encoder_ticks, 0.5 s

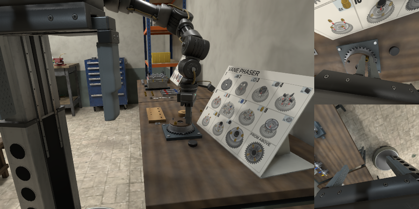R joints 121 73 -133 130 -75 -1 -131, 349 -451 296, 0 0 -100, -100 -9 0, 110. L joints 71 17 -111 86 -62 -17 -28, 468 142 65, 0 0 -100, -11 -99 0, 9. Torso joints 888. Base. Camera 493 -627 352, -19 94 -27, 98 19 -3
3425,2877,539,3527,1198,2035,553,110,2853,2240,784,3031,1341,1859,1733,9,888,0,0,2048

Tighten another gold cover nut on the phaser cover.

3427,2877,539,3528,1197,2037,553,110,2900,2218,693,3044,1405,1898,1368,0,887,0,0,2048
